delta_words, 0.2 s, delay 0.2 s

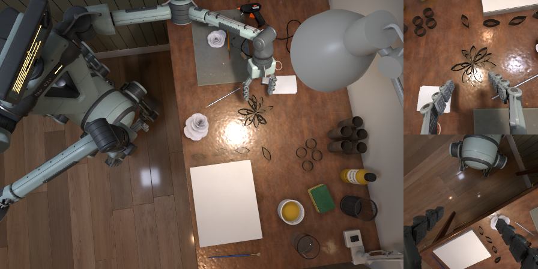R -211 805 68, 0 100 0, 61 0 80, 116. L 228 952 278, 12 89 -45, -97 0 -25, 83. Camera 1774, 1 99 12, 100 -1 0

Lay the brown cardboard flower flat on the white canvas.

R right 0 L down 41 away 1 tipaway 1 close 5
